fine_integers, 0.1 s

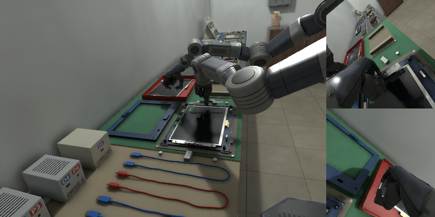R 700 -231 54, 0 0 -100, 100 0 0, 11, tips 17 29 106, 17 65 108, 6 44 74, -10 40 66, -21 39 60. L 519 -136 30, 4 1 -100, -11 99 0, 4, tips 18 -32 107, 18 -60 109, 6 -43 69, -10 -41 61, -21 -40 56. Base. Camera 374 761 444, 34 -84 -42, -94 -33 -10
70043,-23054,5426,-22218,-22181,-4,1093,1739,2865,10608,1742,6548,10765,621,4369,7436,-958,4035,6622,-2126,3915,5977,51851,-13624,3035,-1701,30950,58,422,1806,-3215,10659,1823,-5952,10856,618,-4323,6883,-962,-4128,6113,-2138,-3976,5578,0,0,0

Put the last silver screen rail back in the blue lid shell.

70035,-23063,5418,-22218,-22184,5,1101,1740,2937,10536,1739,6569,10750,616,4329,7434,-959,4037,6645,-2109,3914,6011,51715,-15183,2080,-82,30972,-54,0,1780,-3504,10439,1905,-5516,10580,611,-4320,6955,-969,-4147,6102,-2084,-3947,5580,-6,-14,-1
